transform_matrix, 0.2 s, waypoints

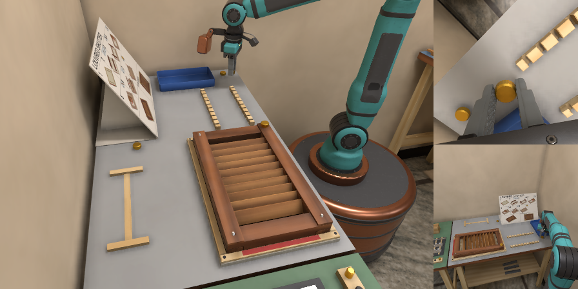R 543 -163 71, 0 -1 -100, 43 90 0, 25. Camera 794 966 607, -13 -77 -62, -99 16 2
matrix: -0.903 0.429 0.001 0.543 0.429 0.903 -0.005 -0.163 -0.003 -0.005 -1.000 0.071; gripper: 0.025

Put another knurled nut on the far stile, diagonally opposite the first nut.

matrix: -0.966 0.257 -0.006 0.552 0.257 0.966 0.001 -0.115 0.006 -0.001 -1.000 0.074; gripper: 0.000
